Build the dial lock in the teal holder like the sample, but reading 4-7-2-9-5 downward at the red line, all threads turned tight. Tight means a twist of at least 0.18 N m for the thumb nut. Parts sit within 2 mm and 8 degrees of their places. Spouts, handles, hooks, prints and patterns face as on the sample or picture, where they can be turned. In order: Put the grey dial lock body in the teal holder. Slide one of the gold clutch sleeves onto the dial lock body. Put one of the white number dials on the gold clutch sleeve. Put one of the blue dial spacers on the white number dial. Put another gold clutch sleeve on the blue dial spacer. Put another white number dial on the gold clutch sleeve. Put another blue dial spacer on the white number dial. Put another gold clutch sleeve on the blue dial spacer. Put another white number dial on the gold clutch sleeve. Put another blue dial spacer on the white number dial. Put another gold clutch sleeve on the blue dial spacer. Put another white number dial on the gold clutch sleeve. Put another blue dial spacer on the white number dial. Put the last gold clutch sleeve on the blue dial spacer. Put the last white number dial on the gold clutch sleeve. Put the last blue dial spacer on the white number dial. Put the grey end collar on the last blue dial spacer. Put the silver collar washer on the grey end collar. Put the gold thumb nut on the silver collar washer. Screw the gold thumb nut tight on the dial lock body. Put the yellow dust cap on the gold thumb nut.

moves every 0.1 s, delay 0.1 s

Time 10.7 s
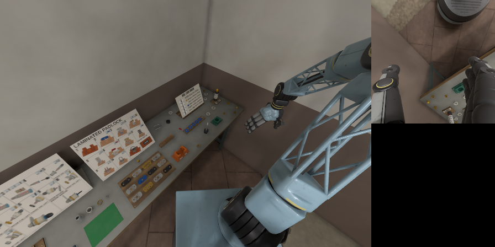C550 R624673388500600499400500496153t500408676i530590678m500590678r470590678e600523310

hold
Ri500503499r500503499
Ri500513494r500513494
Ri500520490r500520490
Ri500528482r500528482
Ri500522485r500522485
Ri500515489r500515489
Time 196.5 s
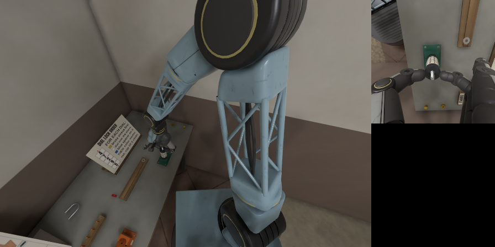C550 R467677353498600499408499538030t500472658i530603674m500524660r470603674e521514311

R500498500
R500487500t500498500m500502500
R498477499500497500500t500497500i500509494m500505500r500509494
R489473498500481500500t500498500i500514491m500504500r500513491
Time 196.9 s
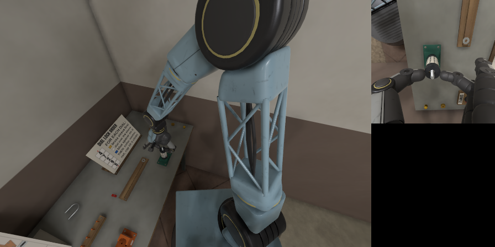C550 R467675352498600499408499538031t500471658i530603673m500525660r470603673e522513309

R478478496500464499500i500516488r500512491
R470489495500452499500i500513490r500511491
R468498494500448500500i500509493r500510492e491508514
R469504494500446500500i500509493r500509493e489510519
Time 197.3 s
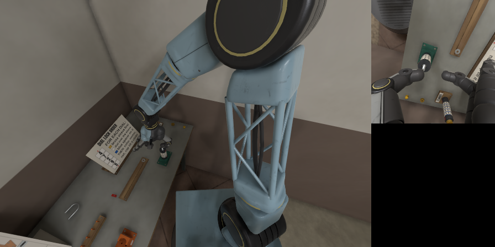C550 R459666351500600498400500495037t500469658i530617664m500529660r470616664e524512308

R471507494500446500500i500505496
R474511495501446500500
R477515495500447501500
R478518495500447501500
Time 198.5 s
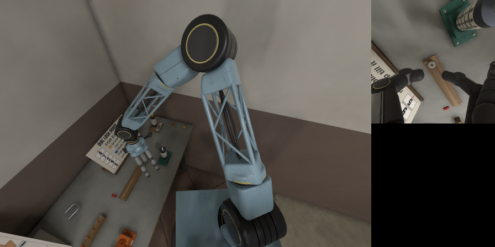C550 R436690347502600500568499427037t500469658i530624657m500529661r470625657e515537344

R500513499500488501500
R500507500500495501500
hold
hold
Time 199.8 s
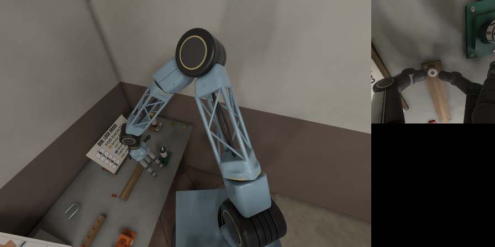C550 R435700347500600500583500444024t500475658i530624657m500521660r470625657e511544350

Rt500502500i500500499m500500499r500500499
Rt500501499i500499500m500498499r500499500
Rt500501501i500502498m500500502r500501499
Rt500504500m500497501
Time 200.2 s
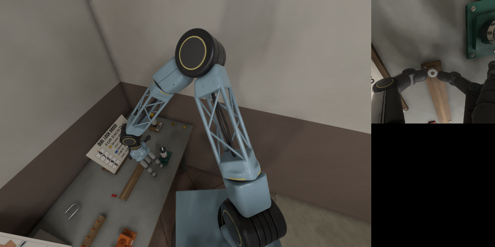C550 R435701347500600500583500444020t500476658i530623658m500519659r470621660e511544350

Rt500505500m500497501
Rt500505500
Rt500501499i500498502m500497499r500502498
Rt500502498i500493506m500494497r500499501
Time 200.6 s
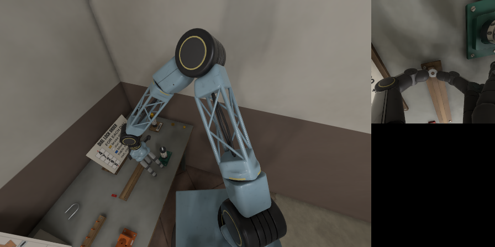C550 R435701347500600500583500444014t500480658i530625656m500517660r470622659e510544350

R500498500t500502499i500493506m500495498r500496504
R500487500500501500500i500492506r500495504
R501473500500504500500i500492506
R504455501500509500500i500492506r500496503
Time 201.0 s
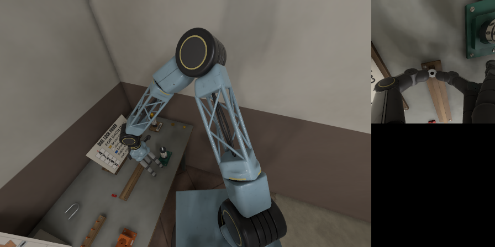C550 R435699347500600500582500443013t500480658i530618662m500515660r470618663e512543349

R509444501500514500500i500492505r500495503
R519439503499519500500i500493505r500494504
R530442505499522499500i500494504r500494504
R543454509499522499500i500495503m500497499r500493505
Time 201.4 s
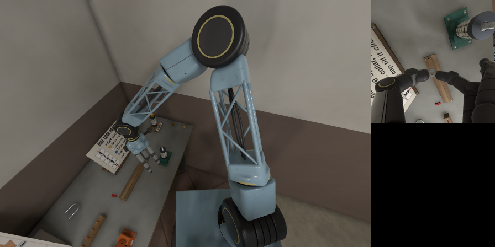C550 R439678347500600501570500429012t500480658i530609669m500515660r470612667e523530339

R552468510500521500500t500502499i500498501m500498499r500494503
R552485510500517500500r500497501
R544498508499512499500t500501499i500502498r500500499
R527508505499508499500i500503498r500503498
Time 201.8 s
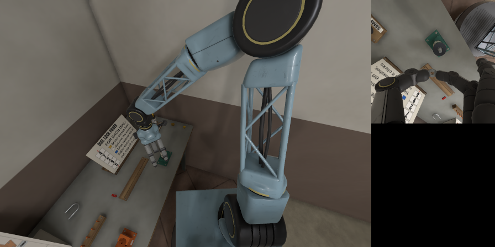C550 R458663351500600501547501412012t500480658i530605671m500515660r470605671e539517323

R514511503i500504498r500504498
R505507500500502499500i500504498m500499499r500504498
R502503500
hold
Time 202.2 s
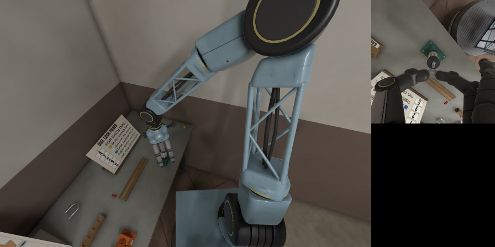C550 R466667352501600500540500408013t500480658i530609669m500515660r470609668e542516322

Rt500502499m500498499r500499501
R500501500i500497501m500497499r500497502
R503506500501500499500t500503499i500496502m500496499r500495503
R505511500501500498500i500495503r500495503
R504515500501500498500i500496503r500495503
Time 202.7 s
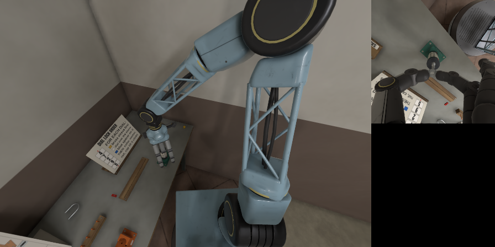C550 R466668352502600500540500408013t500480657i530607670m500515660r470608670e541516323

R502515501
R500514500t500502499i500499500m500497498r500499500
R500512500i500503498m500498499r500503498
Rt500501500i500506496r500506496
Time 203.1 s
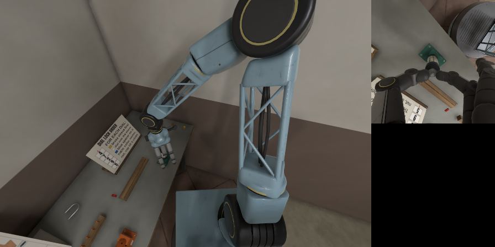C550 R467674352503600501540500408012t500480658i530603672m500516660r470603672e538518326

R500502500i500508495r500508495
Ri500507495r500507495
Ri500506496r500506496
Ri500503498m500499500r500503498
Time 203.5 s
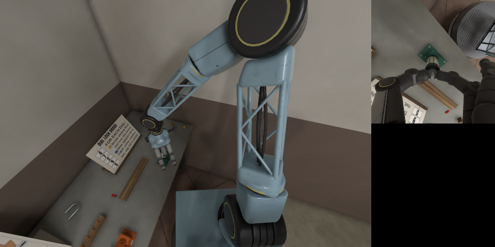C550 R467676352503600501540500408012t500480658i530611667m500515660r470611667e537519327

Rt500501500i500499501r500499501
R500501500t500499500i500496503m500501500r500496503
hold
R500498500t500498500m500501500
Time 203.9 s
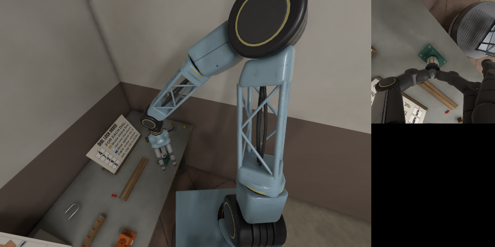C550 R467676352503600501540500408013t500480658i530612667m500516660r470612667e537519327

R501487500t500498500m500502500r500499500
R501477503500498499500t500496500i500504497m500505500r500504497
R502475520501490495500t500494500i500509493m500508500r500510493
R504481541502481491500t500492500i500512491m500509500r500511493
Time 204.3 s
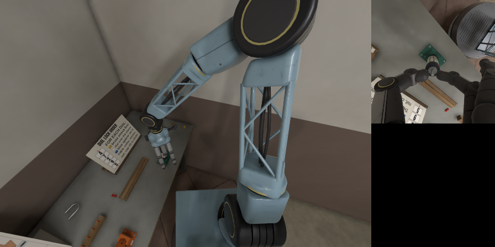C550 R467670353504600502542500409019t500477658i530611667m500519660r470611667e540517325

R506491556504472486500t500495500i500510492r500510493
R508498561507467484500t500497500i500507495r500506495
R507502562510465484500i500504497
R508505564512466486500r500502498
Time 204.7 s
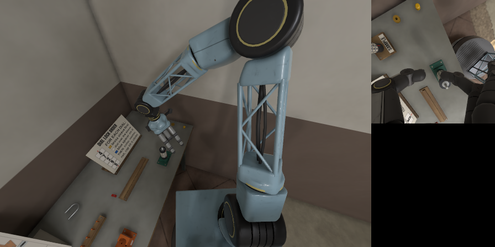C550 R470666373518598510570494429032t500472658i530622659m500526660r470623659e538522332

R509509563512470488500r500504496
R509514562510477491500
R508522560507487495500
R508531556
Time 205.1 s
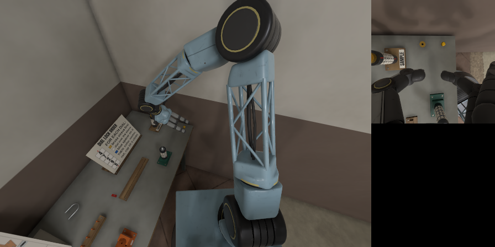C550 R474669399526591532592488462033t500471658i530625657m500527660r470622660e535529341

R507542547502499500500
R505548536
R503547522
R501540511
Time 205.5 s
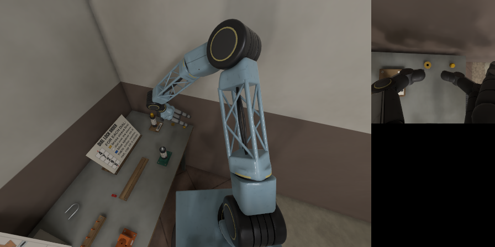C550 R477684418526590535593487466033t500471658i530624657m500527660r470622660e532542354

R501529504
R500519501
R500509500
hold
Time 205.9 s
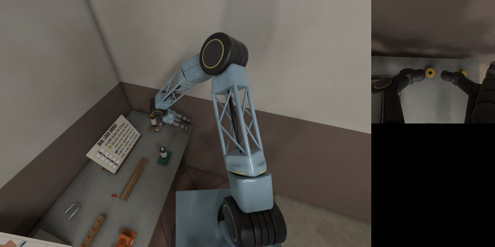C550 R478697422526590536593487466033t500471658i530624657m500527660r470622660e529549360

hold
hold
R499504500t500504500m500496500r500503497
R499507500t500502500m500497499r500502498
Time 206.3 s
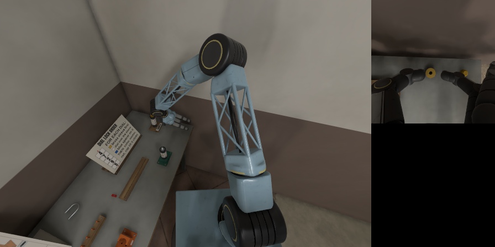C550 R478698422525590536593488466033t500471658i530624657m500527660r470622660e529550361

R499509500t500503499i500497502m500494498r500499500e500507505
R500508500t500502500i500500499m500498500r500504497
R500507499t500500499i500501499m500498499r500504496
R500506499t500502499i500502499m500496499r500503497
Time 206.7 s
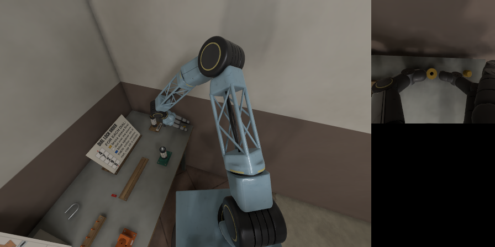C550 R477701422525590536593488466025t500474658i530620661m500522659r470619662e528552362

Rt500499500i500505495m500500501r500505496
Rt500501500i500503497m500498500r500504496
Rt500501501i500503497m500503501r500505496
Rt500501501r500505496
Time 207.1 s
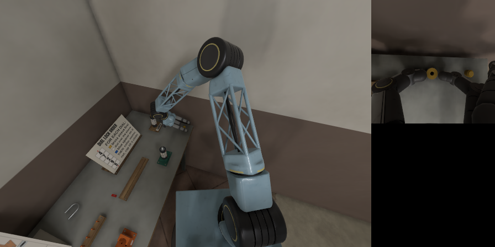C550 R477702421525590536593488466023t500474657i530623658m500521660r470620661e528553363

Rt500502501m500499501
Rt500505500m500495500
Rt500505500m500495500
Rt500505500m500495500
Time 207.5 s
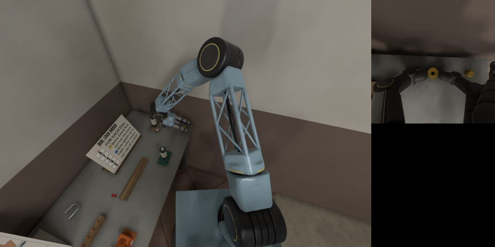C550 R477702421525590536593488466019t500477658i530624657m500520660r470624657e528553363

Rt500500499m500498499
Rt500501498i500497503m500495497r500497502
Rt500503497i500493506m500492495r500493506
Ri500493506m500492496r500493506
R500498500t500505498i500492506m500492496r500492506
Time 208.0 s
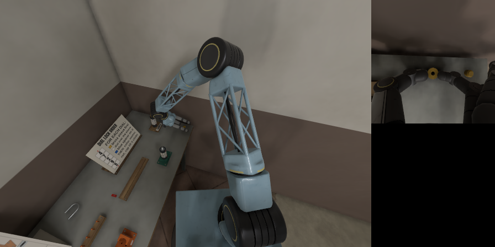C550 R477702421525590536593488466019t500477657i530622659m500519660r470622659e528553363

R500488500i500492506r500492506
R500474499t500503499i500492506m500494497r500492506
R499458495499501501500t500502499i500492505m500496498r500492505
R498447489498502502500i500492505r500493504
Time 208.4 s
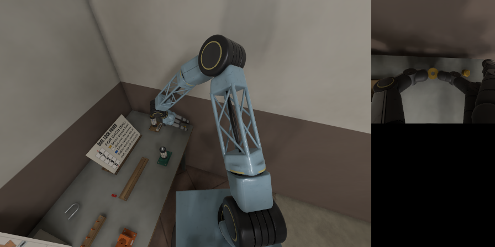C550 R477698421525590536593488466019t500477658i530613666m500519660r470613667e529550361

R496443478497502502500i500495503r500497502e518466472
R495446467496503502500t500503499i500496502m500495498r500496502
R494454455496503502500i500495503m500494497r500495503
R493463447496503502500t500504499i500494503m500493497r500494503
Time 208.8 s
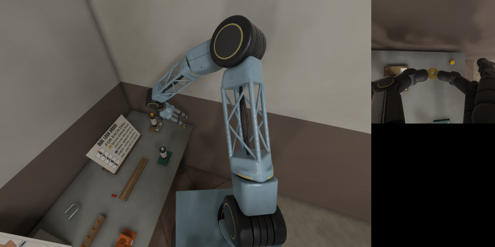C550 R476676413524592533592489463019t500477658i530605671m500519660r470607670e535536349

R491472441496503502500t500504498i500493504m500492496r500493503
R491480438495504502500t500505498i500494503r500494503
R491487436495504502500i500495502r500495503
R491492435496503502500r500496502
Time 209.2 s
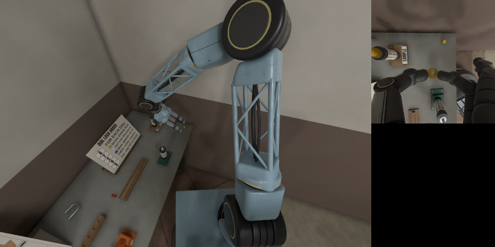C550 R472664390522594528591491460019t500477658i530598675m500519660r470599674e537524334

R491496435496503502500i500498501
R491499437496503502500
R493503447497502502500
R495506459497502501500e496497493
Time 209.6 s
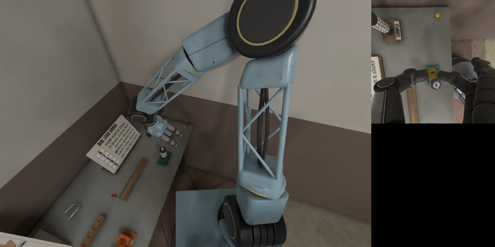C550 R468661364520595523589492456019t500478658i530595676m500519660r470595676e535516322

R497509473e496501502
R497510485
R499507494t500504498
R500503499499500501500t500502499i500501499m500495498r500502499
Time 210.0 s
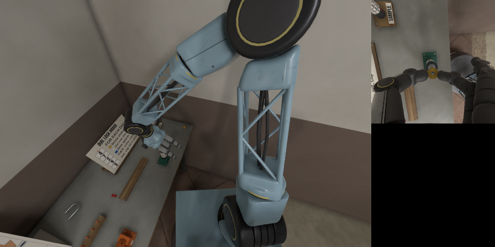C550 R466665352519596521589492455019t500478658i530595676m500519660r470594676e533516321

Ri500506497m500496498r500506497
Ri500508496r500508496
R500500500501500499500i500509496r500509496
R501505501506500493500i500507496r500507497e487509513
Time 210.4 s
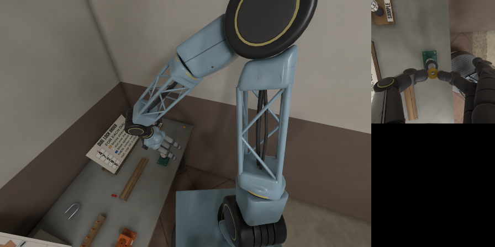C550 R466665351518596520589492455019t500477658i530599674m500519660r470599674e533516321

R502510503511500488500e476518525
R500514503510500491500r500502499e477519524
R500514501i500499500m500495498
R501512499t500503499i500497502m500494497r500499500
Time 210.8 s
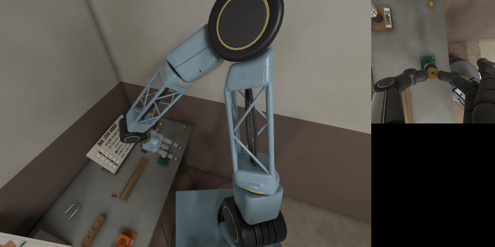C550 R467669352529591530588487454019t500477658i530606670m500519660r470606671e527521328

R500510500i500495503r500498501
R499506500r500497502
Ri500496502r500495502
hold
